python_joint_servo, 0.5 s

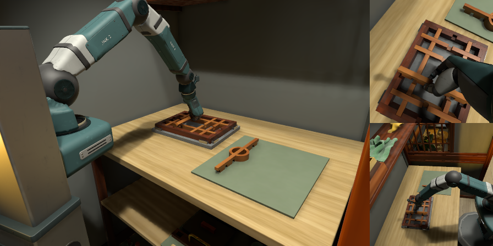R joints 14 50 90 24 107, 678 -126 61, 52 46 -72, -24 -73 -64, 2, tips 16 35 123, 16 59 125, 7 45 63. Torso joints 654. Base. Camera -347 -526 452, 86 37 -36, 38 -92 -3
arm.servo_j([0.246, 0.874, 1.568, 0.416, 1.867])
arm.gripper.move(0.002)
arm.move_thumb(0.016, 0.035, 0.123)
arm.move_index(0.016, 0.059, 0.125)
arm.move_middle(0.007, 0.045, 0.063)
torso.move(0.654)
base.move(0.000, 0.000, 0.000)

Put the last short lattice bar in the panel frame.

arm.servo_j([0.247, 0.870, 1.587, 0.402, 1.866])
arm.gripper.move(0.000)
arm.move_thumb(0.018, 0.048, 0.119)
arm.move_index(0.018, 0.045, 0.120)
